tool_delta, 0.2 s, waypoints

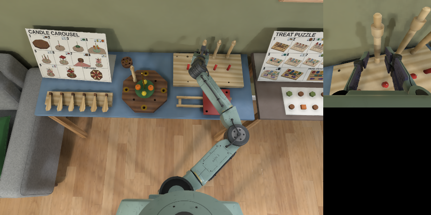R 230 1126 734, 23 57 79, 96 0 -28, 42. Base. Camera 1236, 0 94 33, 100 0 0

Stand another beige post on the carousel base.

R501500520500500500500
